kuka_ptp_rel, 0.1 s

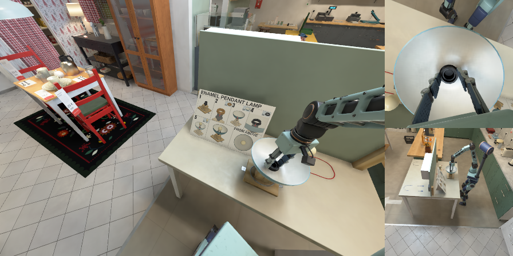R joints -18 17 4 115 -2 48 148, 423 153 153, 0 0 -100, -81 58 0, 49. Torso joints 393. Base. Head 48 47. Camera -27 194 669, 46 51 -73, 74 -67 0

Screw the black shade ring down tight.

PTP_REL {A1 0.07, A2 -0.05, A3 0.02, A4 0.05, A5 0.02, A6 -0.01, A7 -0.06}
GRIP(60.7)
